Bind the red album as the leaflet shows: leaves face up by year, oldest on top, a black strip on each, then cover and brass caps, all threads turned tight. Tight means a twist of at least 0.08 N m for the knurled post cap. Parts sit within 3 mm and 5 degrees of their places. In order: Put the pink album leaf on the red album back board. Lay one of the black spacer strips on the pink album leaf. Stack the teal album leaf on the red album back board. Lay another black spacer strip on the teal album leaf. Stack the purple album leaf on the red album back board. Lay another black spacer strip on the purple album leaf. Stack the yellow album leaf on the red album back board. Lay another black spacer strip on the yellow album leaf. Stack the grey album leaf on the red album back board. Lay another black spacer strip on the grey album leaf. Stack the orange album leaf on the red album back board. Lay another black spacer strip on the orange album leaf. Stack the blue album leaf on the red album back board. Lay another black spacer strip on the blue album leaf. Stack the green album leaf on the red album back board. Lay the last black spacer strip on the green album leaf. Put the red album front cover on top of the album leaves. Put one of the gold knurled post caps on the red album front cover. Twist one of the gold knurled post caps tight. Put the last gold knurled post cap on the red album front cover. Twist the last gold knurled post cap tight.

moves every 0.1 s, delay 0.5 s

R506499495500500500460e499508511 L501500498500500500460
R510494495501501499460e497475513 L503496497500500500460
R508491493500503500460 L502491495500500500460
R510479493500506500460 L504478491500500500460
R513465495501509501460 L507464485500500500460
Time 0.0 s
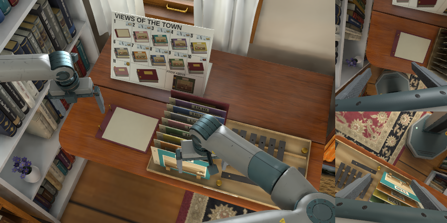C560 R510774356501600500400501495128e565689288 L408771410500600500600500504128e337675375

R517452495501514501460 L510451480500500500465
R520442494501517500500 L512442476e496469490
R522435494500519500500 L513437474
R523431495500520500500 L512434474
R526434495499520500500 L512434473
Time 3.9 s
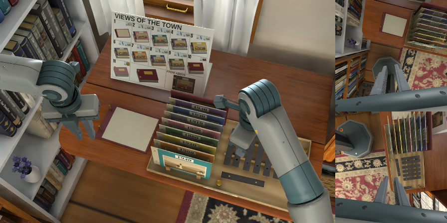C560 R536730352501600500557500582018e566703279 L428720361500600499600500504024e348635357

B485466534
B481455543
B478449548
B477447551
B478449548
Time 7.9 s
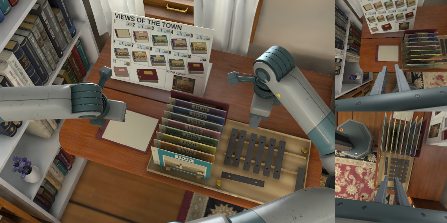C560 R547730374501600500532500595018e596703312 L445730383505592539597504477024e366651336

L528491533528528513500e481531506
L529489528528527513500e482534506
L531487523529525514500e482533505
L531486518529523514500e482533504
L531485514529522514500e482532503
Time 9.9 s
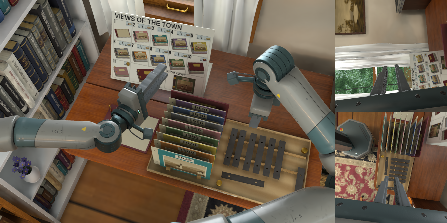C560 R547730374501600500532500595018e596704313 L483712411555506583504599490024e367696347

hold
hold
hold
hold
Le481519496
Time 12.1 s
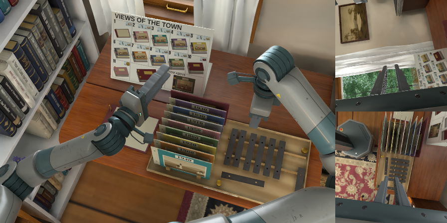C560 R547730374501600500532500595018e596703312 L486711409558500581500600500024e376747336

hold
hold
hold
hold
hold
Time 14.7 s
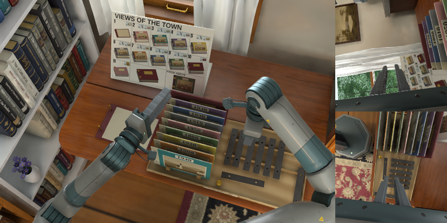C560 R547761374501600500532500595018e596732312 L485742409558500581500600500024e390794324

R501517500e497508511 L502518500e490520503
R502510500 L502510500
hold
hold
hold
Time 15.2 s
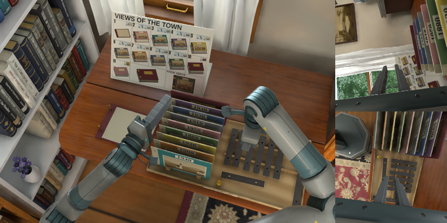C560 R547772374501600500532500595018e596743312 L485753409558500581500600500024e390805324

hold
L501502495
L499503489500502500500
L497503477500504500500
R501502500 L494505466500506500500
R497502502500500502500 L491505453500508500500
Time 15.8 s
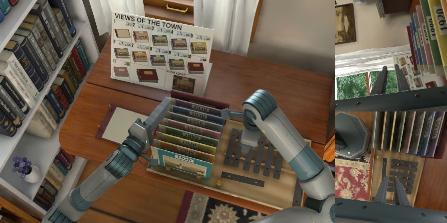C560 R547774374501600500532500595018e596748313 L486756409558500581500600500024e390809324

R491501506501500504500 L489507442500510500500
R479500513503500508500 L488507435500511500500
R468500520504500512500 L487508433500511501500
R455499527505500516500 L489507439500510501500e459513483
R445499533506500520500 L491506449500509501500e464511485
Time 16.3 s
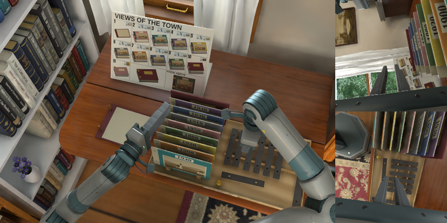C560 R547775374501600500532500595018e596748313 L484757401562500578500600500024e384813322

R439500536507500523500 L495504463500507500500e471507488
R439502537507500524500 L497504475500505500500
R445504533507500522500 L500503486
R454506528506500518500
R466506520505500514500
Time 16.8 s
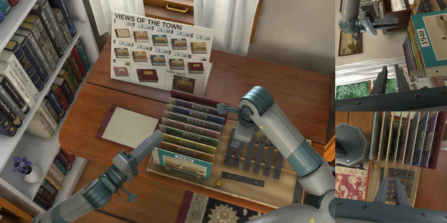C560 R535774381486599504532500595018e594743317 L477759375573500569500600500024e371819316

R478506513504500510500
R489504507
hold
hold
L501501500
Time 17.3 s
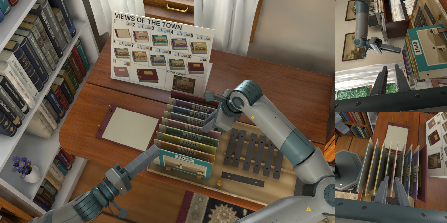C560 R513775395460591512532501595018e593739321 L475760367576500565500600500024e368820314

hold
hold
hold
hold
R502502500 L501502500
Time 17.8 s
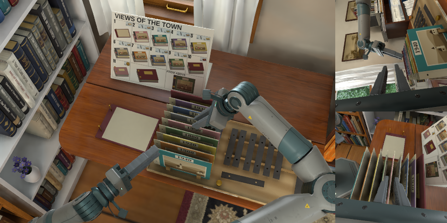C560 R507776398453587515531500595018e592739321 L475760367576500565500600500024e368820314

hold
hold
R502501500
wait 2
R500504500
R499508501
R497517501
R497524501
R498530501
R500530501
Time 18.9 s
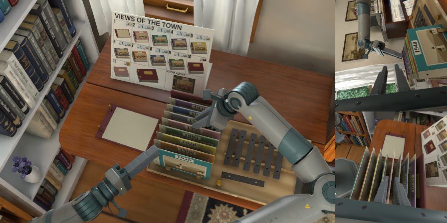C560 R507777399453587516531500595018e592739321 L475760367576500565500600500024e367820314

R501525500
R501518500
R501510500
hold
hold
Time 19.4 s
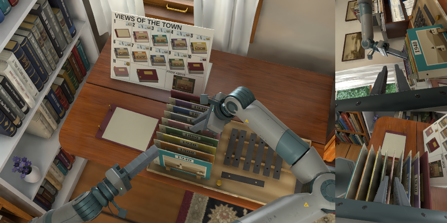C560 R506785399453587515531500595018e592740322 L475760367576500565500600500024e367820314

hold
R502501500500500500481
hold
hold
hold
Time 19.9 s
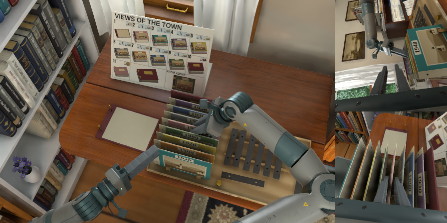C560 R505791399453587516531500595018e593741321 L475760367576500565500600500024e367820314

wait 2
R501498499
R501493499
R501483500
R501473500
R502459500
R502448500
R502438500
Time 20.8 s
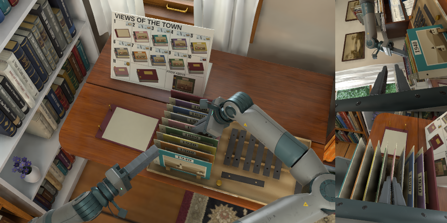C560 R506791399453587516532500595004e593741321 L475760367576500565500600500024e367820314

R501434500e488467518
R501433500500500501500 L501501500
R502437499498500502500
R503446499496501503500
R504457499493502505500
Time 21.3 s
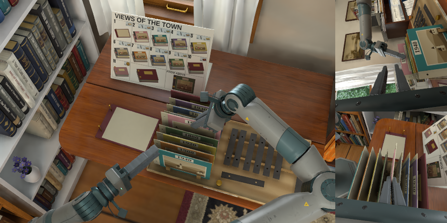C560 R506778399453587516531500595004e592738322 L475760367576500565500600500024e367820314

R505472499489504508500
R506484499485505510500
R507495499483506512500
R507501499481507513500
R508504499481507513500
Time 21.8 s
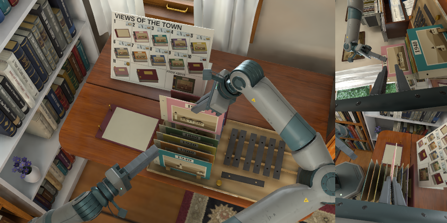C560 R506751399452586514532502595004e589728326 L475760367576500565500600500024e367820314

R508504499480507513500
R508504499481507513500
R508505500480507513500
R508506500481507513500
R508509500480507513500
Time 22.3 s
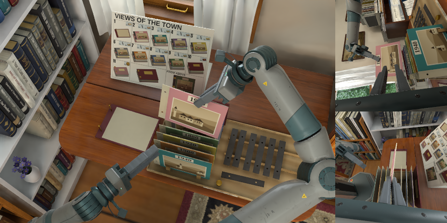C560 R507743399440580501536527589004e588725328 L475760367576500565500600500024e367820314

R508511500480507513500
R509512501480507514500
R509514501480507514500
R509514502480507514500 L502501500
R509515502480507513500 L504501501
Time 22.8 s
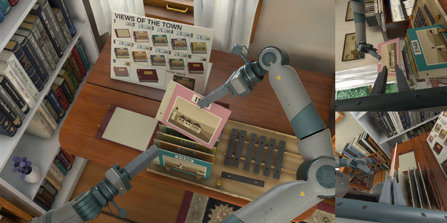C560 R510745398425564487536558573004e588728329 L475760367576500565500600500024e367820314

R509515502480507513500 L506501504
R509516503480507513500e499503501 L510501509
R509516503480507513500e499502502 L514501513
R510515504481507513500e499501502 L518500518
R510514504482507513500e499501502 L521500521
